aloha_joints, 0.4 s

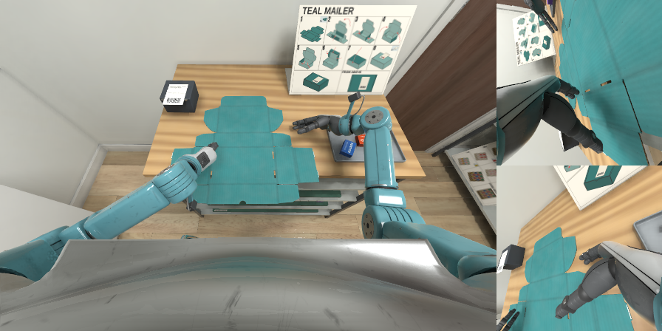R joints 25 13 6 82 60 -80 47, 530 -177 67, -9 95 -28, 78 -11 -62, 96, tips 15 -12 123, 21 106 124, 3 106 126. L joints 17 34 -52 128 -13 -77 -3, 421 168 45, 48 51 -72, -67 74 8, 96, tips 15 12 123, 22 -105 124, 4 -106 125. Torso joints 331. Base. Head 0 62. Camera 124 0 548, 47 0 -88, 0 -100 0
[0.303, 0.595, -0.905, 2.236, -0.233, -1.346, -0.052, 1.00, 0.015, 0.012, 0.123, 0.022, -0.105, 0.124, 0.004, -0.106, 0.125, 0.444, 0.235, 0.099, 1.425, 1.047, -1.402, 0.819, 1.00, 0.015, -0.012, 0.123, 0.021, 0.106, 0.124, 0.003, 0.106, 0.126, 0.331, 0.000, 0.000, 0.000, -0.001, 1.082]

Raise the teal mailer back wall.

[0.219, 0.492, -1.150, 2.151, -0.699, -1.172, -0.004, 1.00, 0.015, 0.012, 0.123, 0.022, -0.105, 0.124, 0.004, -0.106, 0.125, 0.552, 0.222, 0.120, 1.199, 1.110, -1.378, 0.744, 1.00, 0.015, -0.012, 0.123, 0.021, 0.106, 0.124, 0.003, 0.106, 0.125, 0.331, 0.000, 0.000, 0.000, -0.002, 1.082]
